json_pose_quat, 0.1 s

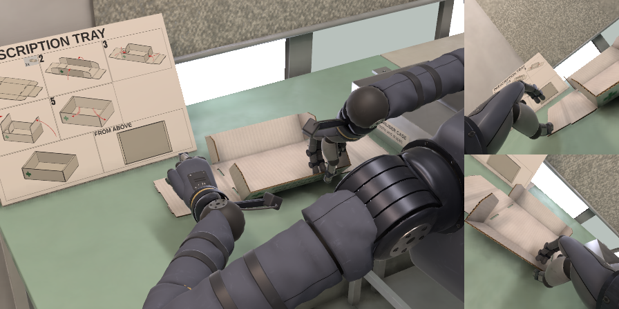R 489 -26 41, 0 0 -100, 99 -13 0, 17, tips 15 30 124, 23 62 126, 6 62 125, -10 40 66, -21 39 60. L 555 233 64, 66 -14 -74, -72 15 -67, 51, tips 15 -14 125, 23 -80 126, 7 -80 125, -10 -40 66, -21 -39 60. Base. Camera -473 782 882, 72 -44 -54, -53 -84 -1
{"right": {"position": [0.489, -0.026, 0.041], "rotation": [0.001, 0.753, 0.658, -0.001], "gripper": 0.017, "thumb": [0.015, 0.030, 0.124], "index": [0.023, 0.062, 0.126], "middle": [0.006, 0.062, 0.125], "ring": [-0.010, 0.040, 0.066], "little": [-0.021, 0.039, 0.060]}, "left": {"position": [0.555, 0.233, 0.064], "rotation": [0.228, -0.588, 0.724, -0.279], "gripper": 0.051, "thumb": [0.015, -0.014, 0.125], "index": [0.023, -0.080, 0.126], "middle": [0.007, -0.080, 0.125], "ring": [-0.010, -0.040, 0.066], "little": [-0.021, -0.039, 0.060]}, "base": [0.000, 0.000, 0.000]}

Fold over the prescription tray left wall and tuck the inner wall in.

{"right": {"gripper": 0.008, "thumb": [0.015, 0.035, 0.124], "index": [0.023, 0.056, 0.126], "middle": [0.006, 0.057, 0.125], "ring": [-0.010, 0.040, 0.067]}, "left": {"gripper": 0.052, "thumb": [0.016, -0.013, 0.125], "middle": [0.006, -0.080, 0.125], "ring": [-0.010, -0.040, 0.067]}}
